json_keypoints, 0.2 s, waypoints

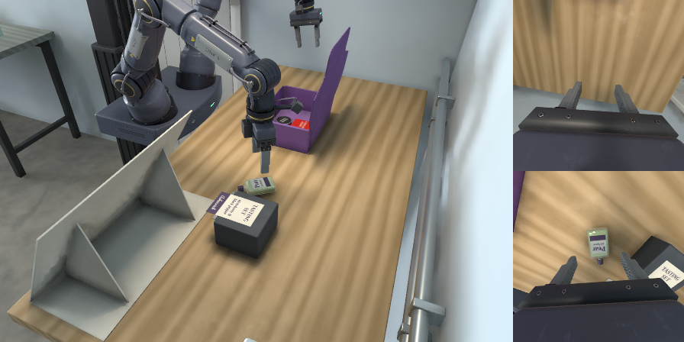R 549 -340 877, 0 0 -100, 61 -80 0, 80. L 462 327 940, 19 0 -98, -98 -1 -19, 60. Base. Camera 854 -1066 1459, -31 72 -62, 92 40 0
{"right": {"points": [548.9, -340.2, 996.8, 518.3, -300.0, 876.9, 579.1, -379.8, 876.6]}, "left": {"points": [439.2, 327.2, 1057.7, 422.5, 326.9, 932.3, 501.1, 327.4, 947.4]}, "base": [0.0, 0.0, 0.000]}

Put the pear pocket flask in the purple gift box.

{"right": {"points": [549.6, -340.0, 975.2, 519.4, -299.6, 855.4, 579.4, -379.9, 855.1]}, "left": {"points": [439.5, 327.2, 1057.5, 422.6, 326.9, 932.1, 501.3, 327.3, 947.1]}, "base": [-0.1, 0.0, 0.000]}
